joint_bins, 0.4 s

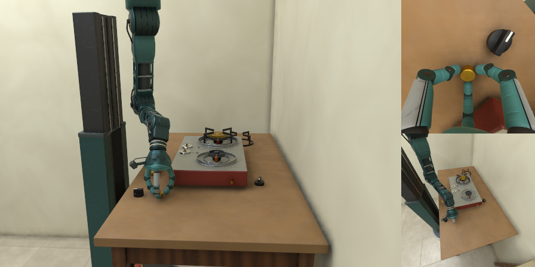R joints 59 -21 110 -18 -53 -151, 177 -216 20, 0 1 -100, -14 99 1, 34, tips 0 -26 152, 22 12 153, -23 13 153. Torso joints 839. Base. Camera 512 -1332 527, -16 96 -24, 99 16 -1

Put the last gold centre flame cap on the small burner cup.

128 128 127 128 128 128 18 128 134 128 123 125 128 134 125 128 128 128 128 128
